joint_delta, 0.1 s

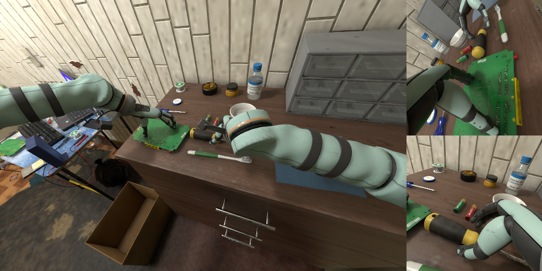R joints 94 26 -60 103 63 -91 135, 558 144 29, 3 57 -82, 100 -5 0, 45, tips 12 11 104, 18 68 105, 4 69 105. L joints -44 119 55 100 150 -50 -36, 539 337 25, 2 -2 -100, -59 81 -3, 81, tips 12 11 103, 18 -89 104, 3 -90 105. Torso joints 83. Camera 270 34 367, 60 32 -73, 33 -93 -13

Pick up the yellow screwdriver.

R490498495497481515490501t500500500i500500500m500500500 L498503498498500499500500t500499500m500500501
